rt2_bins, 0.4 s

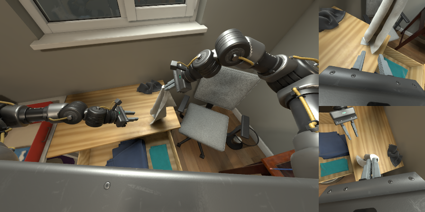R 506 -15 514, 20 62 -76, 90 18 39, 4. L 434 168 342, 43 -61 -66, -82 -57 0, 37. Base. Head 3 54. Camera 123 4 889, 58 3 -81, 5 -100 0

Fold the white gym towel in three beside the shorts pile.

0 127 127 129 127 127 133 251 128 128 128 128 128 128 170 128 128 128 128 128
